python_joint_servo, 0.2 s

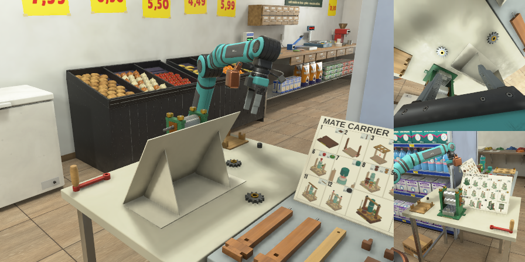R joints 6 22 59 -15 96 101, 861 -138 1080, 0 -26 -97, 95 -31 8, 86. Base. Camera 1889 -863 1401, -85 42 -31, 44 90 0
arm.servo_j([0.100, 0.384, 1.038, -0.261, 1.683, 1.759])
arm.gripper.move(0.086)
base.move(0.000, 0.000, 0.000)

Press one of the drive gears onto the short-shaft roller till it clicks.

arm.servo_j([0.073, 0.516, 0.874, -0.309, 1.693, 1.640])
